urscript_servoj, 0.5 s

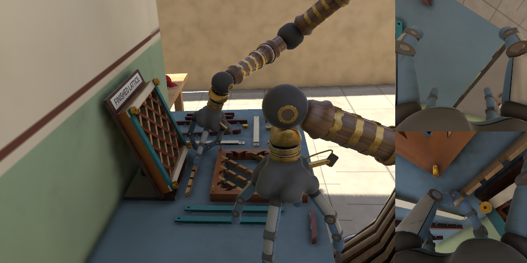R joints 34 51 -96 83 32 -69 60, 757 -95 29, 37 -1 -93, 93 -1 37, 12, tips 0 -16 178, 146 0 158, 0 15 179, -143 0 161. L joints 96 35 -77 112 38 -115 -24, 479 562 170, 0 0 -100, -94 34 0, 195, tips 0 110 179, 110 0 179, 0 -110 179, -110 0 179. Torso joints 509. Base. Camera 527 1216 713, 16 -89 -42, -99 -14 -9
servoj([0.6017, 0.8863, -1.6726, 1.4539, 0.5614, -1.2107, 1.0435]) # right
rq_move(240) # right
set_thumb([0.000, -0.016, 0.178]) # right
set_index([0.146, 0.000, 0.158]) # right
set_middle([0.000, 0.015, 0.179]) # right
set_ring([-0.143, 0.000, 0.161]) # right
servoj([1.6761, 0.6142, -1.3360, 1.9484, 0.6649, -2.0103, -0.4127]) # left
rq_move(0) # left
set_thumb([0.000, 0.110, 0.179]) # left
set_index([0.110, 0.000, 0.179]) # left
set_middle([0.000, -0.110, 0.179]) # left
set_ring([-0.110, 0.000, 0.179]) # left
set_torso([0.509])
set_base([0.000, 0.000, 0.0000])

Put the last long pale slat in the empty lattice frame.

servoj([0.6082, 0.8774, -1.6783, 1.4581, 0.5504, -1.2090, 1.0463]) # right
rq_move(255) # right
set_thumb([0.000, -0.010, 0.175]) # right
set_index([0.142, 0.000, 0.161]) # right
set_middle([0.000, 0.004, 0.174]) # right
set_ring([-0.142, 0.000, 0.160]) # right
set_base([0.000, 0.000, 0.0001])
